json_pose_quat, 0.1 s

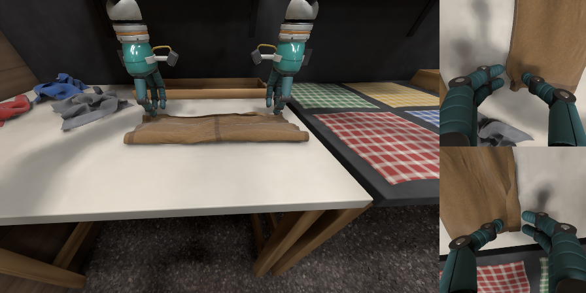R 570 -178 37, 2 0 -100, 100 -10 2, 27, tips 0 -22 146, 12 21 146, -12 21 147. L 577 152 36, 2 0 -100, -100 7 -2, 26, tips 0 22 146, 12 -21 146, -12 -21 146. Base. Head -3 40. Camera 192 -4 212, 77 -4 -64, -5 -100 0
{"right": {"position": [0.570, -0.178, 0.037], "rotation": [0.004, 0.740, 0.672, 0.007], "gripper": 0.027, "thumb": [0.000, -0.022, 0.146], "index": [0.012, 0.021, 0.146], "middle": [-0.012, 0.021, 0.147]}, "left": {"position": [0.577, 0.152, 0.036], "rotation": [0.008, -0.684, 0.730, -0.008], "gripper": 0.026, "thumb": [0.000, 0.022, 0.146], "index": [0.012, -0.021, 0.146], "middle": [-0.012, -0.021, 0.146]}, "base": [0.000, 0.000, 0.000], "head": [-0.051, 0.698]}

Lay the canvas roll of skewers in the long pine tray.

{"right": {"position": [0.568, -0.176, 0.045], "rotation": [0.006, 0.740, 0.672, 0.009], "gripper": 0.026, "thumb": [0.000, -0.023, 0.146], "middle": [-0.012, 0.021, 0.146]}, "left": {"position": [0.574, 0.151, 0.044], "rotation": [0.012, -0.684, 0.730, -0.011], "thumb": [0.000, 0.023, 0.146]}, "head": [-0.049, 0.695]}
